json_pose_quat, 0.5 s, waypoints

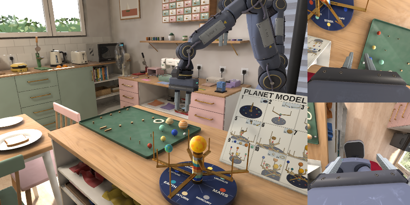R 354 -131 1247, 0 0 -100, 0 -100 0, 110. L 365 504 1026, 1 11 -99, 99 -11 0, 34. Base. Camera 37 1325 1317, 47 -84 -29, -88 -48 -3
{"right": {"position": [0.354, -0.131, 1.247], "rotation": [0.001, 1.000, 0.000, -0.001], "gripper": 0.110}, "left": {"position": [0.365, 0.504, 1.026], "rotation": [0.037, -0.745, -0.665, -0.042], "gripper": 0.034}, "base": [0.000, 0.000, 0.000]}

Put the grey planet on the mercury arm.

{"right": {"position": [0.354, -0.132, 1.247], "rotation": [0.000, 1.000, 0.000, -0.001]}, "left": {"position": [0.406, 0.332, 0.932], "rotation": [0.009, -0.774, -0.632, -0.010]}}
